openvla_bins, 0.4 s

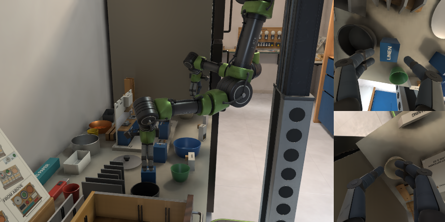R 180 -99 1813, 0 95 32, -54 27 -80, 23, tips 0 -21 146, 12 20 147, -12 20 147. L -69 190 1101, 0 95 32, 0 -32 95, 65, tips 0 41 145, 12 -41 147, -12 -41 146. Base. Camera 640, 0 -95 -32

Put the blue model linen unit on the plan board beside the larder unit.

128 128 128 128 128 128 48 128 128 128 128 128 128 128 128 128 128 151 136 128 128 128 132 128 128 128 128 128 128 128 128 128 128 128 128
